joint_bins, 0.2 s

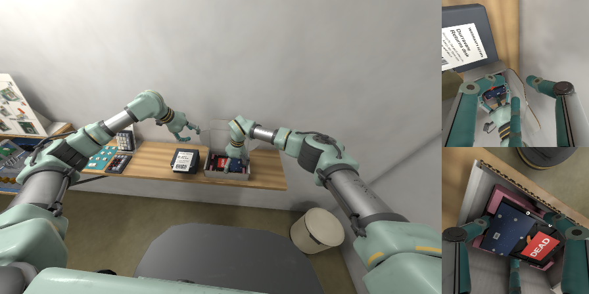R joints 76 8 -93 64 -127 91 121, 571 -9 43, 0 5 -100, 1 100 5, 103, tips 0 -53 148, 55 29 147, -56 31 147. L joints 68 45 -62 94 99 -82 -90, 619 196 193, 39 -39 -84, 88 42 22, 44, tips 0 30 147, 26 -15 147, -26 -15 147. Torso joints 457. Base. Head 6 46. Camera 108 9 644, 69 7 -72, 10 -100 0

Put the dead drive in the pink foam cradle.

128 128 128 128 128 128 128 158 128 128 128 128 128 128 128 128 128 128 128 128 128 128 128 128 79 128 128 128 128 128 128 128 128 128 128 128 128 128 128 128
